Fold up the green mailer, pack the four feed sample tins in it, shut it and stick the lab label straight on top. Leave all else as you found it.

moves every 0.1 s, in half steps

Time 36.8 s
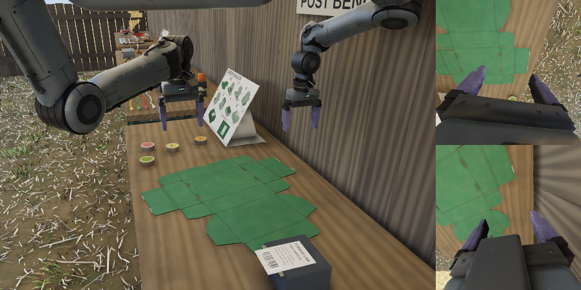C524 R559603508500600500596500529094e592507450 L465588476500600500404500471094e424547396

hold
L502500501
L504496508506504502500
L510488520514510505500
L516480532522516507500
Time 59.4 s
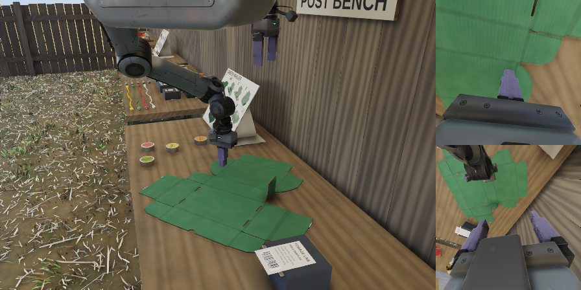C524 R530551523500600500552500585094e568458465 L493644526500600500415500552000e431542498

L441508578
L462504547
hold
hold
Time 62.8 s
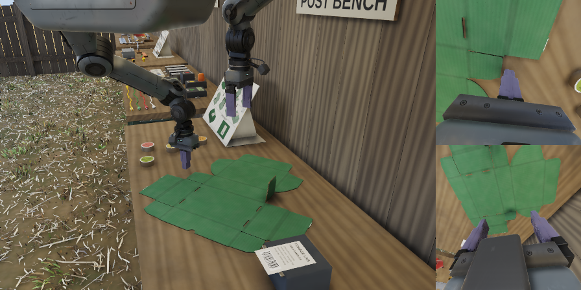C524 R508585501500600500552500585094e550477455 L460647526500600500415500552000e404540493

R511592463 L500506500
R513592462e503552492 L500506500
R513592462 L500506500
R511590463e506566482 L501506498
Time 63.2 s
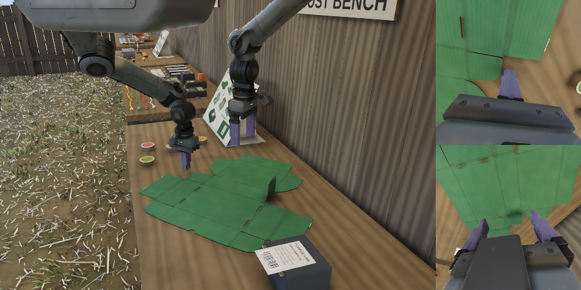C524 R511608492500600500552500585094e551489453 L460649526500600500415500552000e405540492

R512590461e505578476 L501506498
R512592461e506578469 L500506500
R513592462e501576468 L500504500
R511592463 L500504500
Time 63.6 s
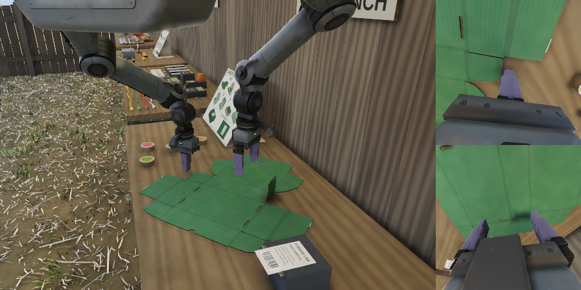C524 R513629484500600500552500585094e552506446 L461650526500600500415500552000e406540492

R511590463 L500506500
R510590467
R508586476e475566471 L499504502
R504578485 L497504500
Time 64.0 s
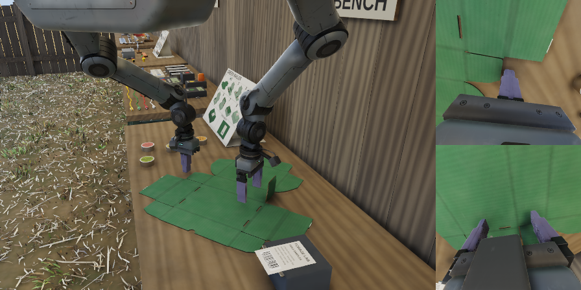C524 R515646478500600500552500585094e548520441 L461651526500600500415500552000e407540492

R500562493
R500544500e471538483
R502522501
R503506500
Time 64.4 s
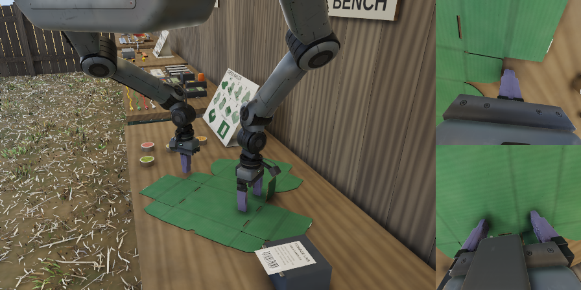C524 R516654477500600500552500585094e544526439 L461651526500600500415500552000e407540492

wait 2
R500500500
hold
R500504500
R500512500
R502516501
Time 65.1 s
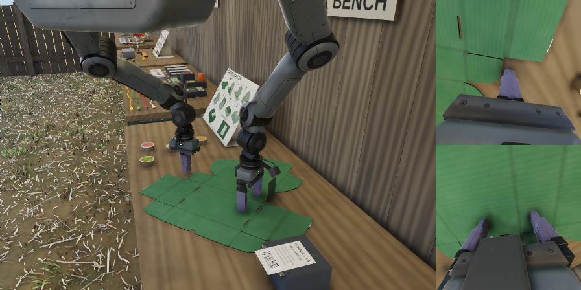C524 R515654477500600500552500585094e543526439 L461651526500600500415500552000e407540492

R502518501
hold
L499500502
hold
L499504502
L499518502
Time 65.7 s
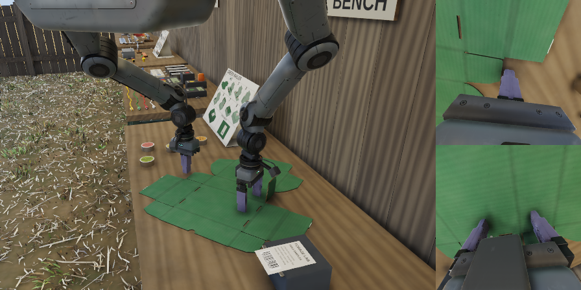C524 R515654477500600500552500585094e543526439 L461652526500600500415500552000e408540492

L500524500
R502518501500500500500 L504514498
L504502498
L511502496
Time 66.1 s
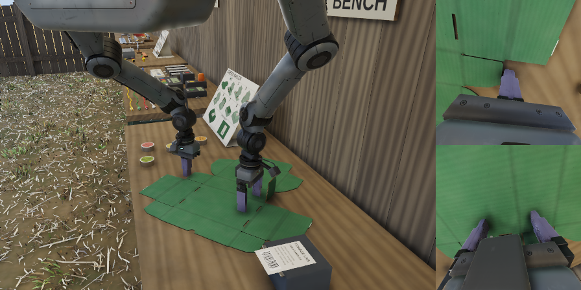C524 R515654477500600500552500585094e543526439 L461655526499600500415500552000e411540491

L513500492
L513498492500500497500
L505492496
L505482496
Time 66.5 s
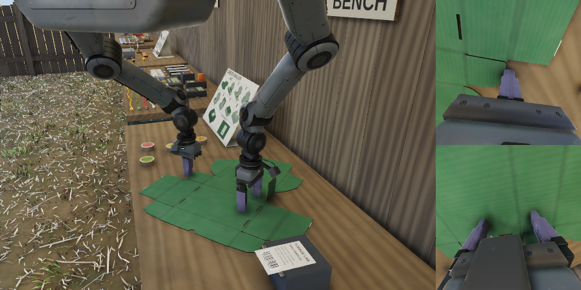C524 R515654477500600500552500585094e543526439 L462654525499600500415499552000e411541491

L508472496
L510462493
L516456489
L524452485
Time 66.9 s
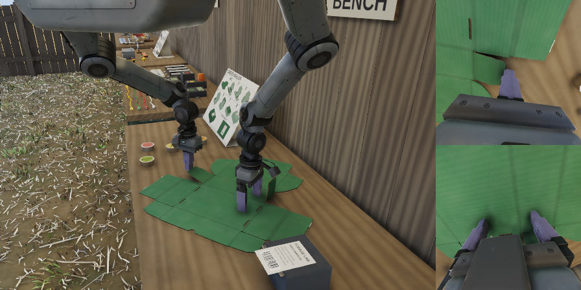C524 R515654477500600500552500585094e543526439 L464647524499600500415499552000e406540492

L534452478
L546456472
L557468465
L570484458
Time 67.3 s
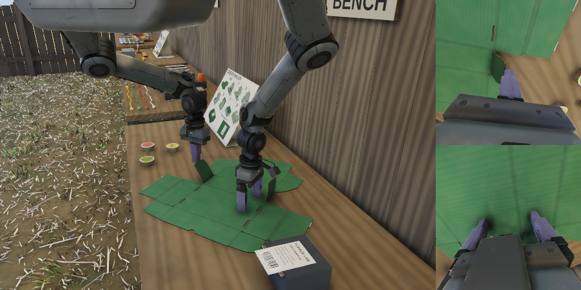C524 R515654477500600500552500585094e543526439 L472637519500600500414500552000e408540491

L574502456
L569522459
L558540464
L545550471
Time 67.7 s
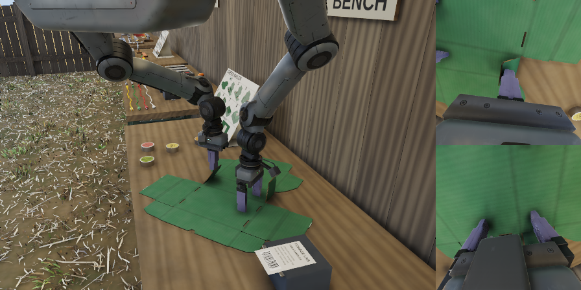C524 R515654477500600500552500585094e543526439 L488642510500600500415500552000e421542486

L533552480
L521550489
L505528494e530492493
L482482494e467502517
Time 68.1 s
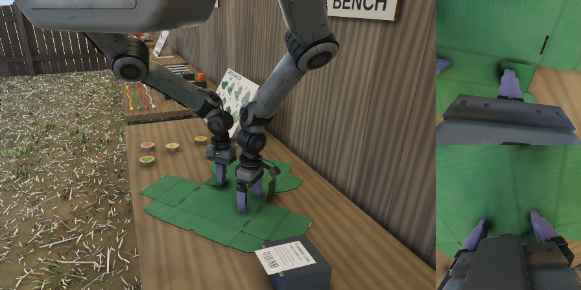C524 R515654477500600500552500585094e543526439 L493651506500600500415500552000e432540482

L464444491e418512528
L453434472
L454436452500504500500
L460458447500516500500
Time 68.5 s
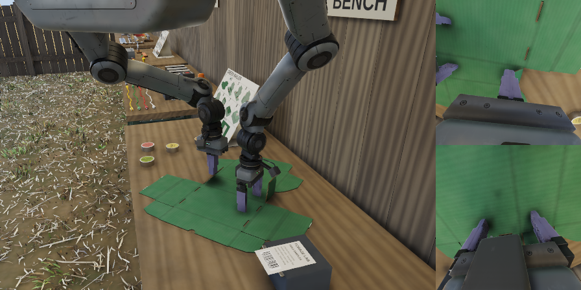C524 R515654477500600500552500585094e543526439 L485638500501600500415500553000e413544486

L470482450499528502500
L480494450499536502500
L482500448500538500500
L482502448500536500500
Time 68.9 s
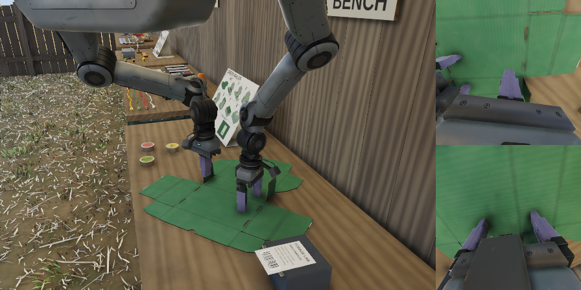C524 R515654477500600500552500585094e543526439 L480636489501600500431500572000e406545485

L482502448499536502500
L483504449499538502500
L482504451500538500500
L480506450500536500500
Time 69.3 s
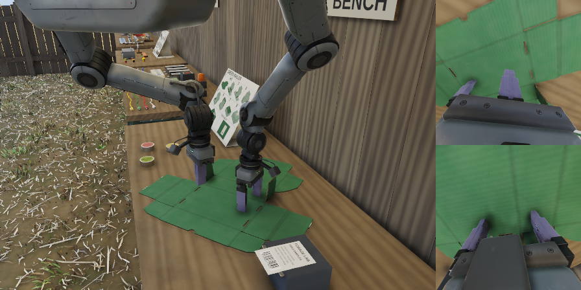C524 R515654477500600500552500585094e543526439 L476637477500600500454500589000e403546484

L480508450500536500500e492498501
L483508449500536500500e495498504
L482508451500536500500
L482512451500536500500
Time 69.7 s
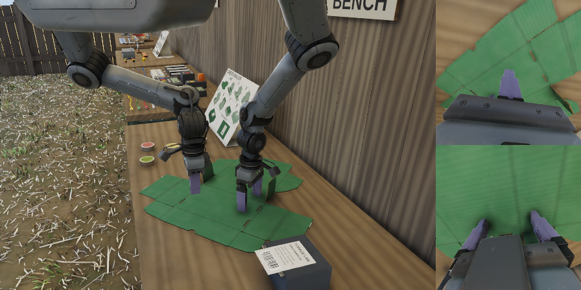C524 R515654477500600500552500585094e543526439 L472638466500600500480500598000e401546484

L479514451500536500500
L481512453500536500500
L480512450500538500500
L482514451500538500500
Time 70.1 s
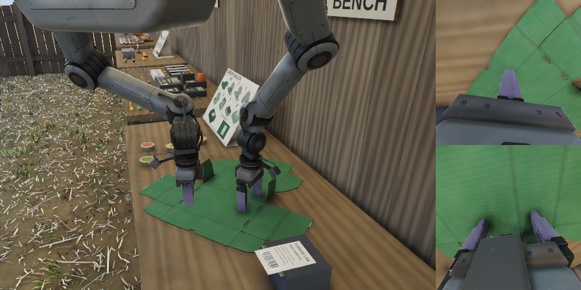C524 R515654477500600500552500585094e543526439 L468641455500600500509500600000e401546483

L481516453500536500500
L483518457500536500500
L485524461500536500500
L491518476500524500500e516498502
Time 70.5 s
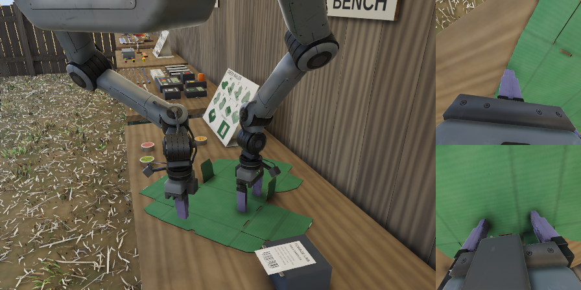C524 R515654477500600500552500585094e543526439 L465646445500600500536500593000e403547483

hold
hold
L496500502
hold
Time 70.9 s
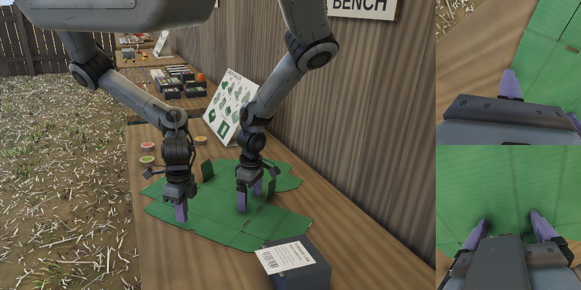C524 R515654477500600500552500585094e543526439 L465647444501600500540500592000e404546483

hold
hold
hold
L496500502
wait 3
